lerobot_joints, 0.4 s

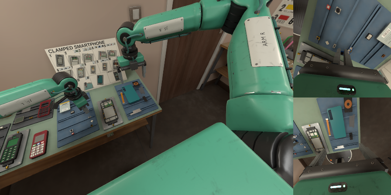R joints 120 36 -118 105 -69 77 -119, 566 -171 198, 0 -1 -100, -1 -100 1, 110. L joints 87 32 -97 97 -93 82 -3, 593 118 48, 0 0 -100, 93 36 0, 11. Torso joints 588. Base. Camera 126 -34 557, 60 -29 -75, -44 -90 0
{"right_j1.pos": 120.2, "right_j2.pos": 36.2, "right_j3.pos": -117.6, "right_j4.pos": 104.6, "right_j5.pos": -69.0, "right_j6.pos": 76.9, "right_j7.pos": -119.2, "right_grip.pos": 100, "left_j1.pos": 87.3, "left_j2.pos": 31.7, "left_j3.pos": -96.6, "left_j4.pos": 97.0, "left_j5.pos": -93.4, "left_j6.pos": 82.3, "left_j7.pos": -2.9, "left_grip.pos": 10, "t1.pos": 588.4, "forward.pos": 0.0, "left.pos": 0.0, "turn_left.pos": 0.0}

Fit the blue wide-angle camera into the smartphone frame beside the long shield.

{"right_j1.pos": 120.2, "right_j2.pos": 36.2, "right_j3.pos": -117.7, "right_j4.pos": 104.6, "right_j5.pos": -69.1, "right_j6.pos": 76.8, "right_j7.pos": -119.1, "right_grip.pos": 100, "left_j1.pos": 87.7, "left_j2.pos": 22.2, "left_j3.pos": -96.3, "left_j4.pos": 89.8, "left_j5.pos": -92.3, "left_j6.pos": 82.6, "left_j7.pos": -18.8, "left_grip.pos": 7, "t1.pos": 588.9, "forward.pos": -0.1, "left.pos": 0.0, "turn_left.pos": 0.0}
